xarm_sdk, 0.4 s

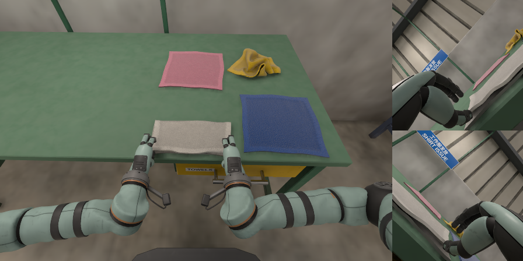R 443 -88 855, 73 -1 -68, 68 -1 73, 25, tips 13 20 104, 18 58 105, 3 58 105. L 447 130 854, 73 -2 -68, -68 2 -73, 26, tips 13 -20 104, 17 -59 105, 3 -59 105. Base. Head 0 45. Camera 148 0 1342, 60 0 -80, 0 -100 0
right.set_servo_cartesian([442.6, -87.6, 854.8, 132.9, 0.0, 89.2])
right.set_gripper_position(263)
right.move_thumb(12.7, 20.4, 104.2)
right.move_index(17.7, 58.0, 105.0)
right.move_middle(3.2, 57.9, 105.1)
left.set_servo_cartesian([447.1, 130.3, 854.4, -133.1, 0.1, -91.6])
left.set_gripper_position(273)
left.move_thumb(13.0, -20.2, 104.1)
left.move_index(17.5, -58.7, 105.2)
left.move_middle(3.3, -58.7, 105.2)
base.move(0.0, 0.0, 0.0)
head.move(0.0, 44.9)

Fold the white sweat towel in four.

right.set_servo_cartesian([438.7, -102.4, 876.6, 142.6, 0.1, 88.8])
right.set_gripper_position(264)
right.move_thumb(12.7, 20.3, 104.2)
right.move_index(17.8, 58.0, 105.0)
left.set_servo_cartesian([442.4, 125.2, 877.3, -142.7, 0.2, -99.2])
left.set_gripper_position(343)
left.move_thumb(13.1, -16.7, 104.1)
left.move_index(17.5, -62.1, 105.2)
left.move_middle(3.3, -62.4, 105.1)
base.move(0.0, -0.1, 0.0)
head.move(0.0, 45.1)
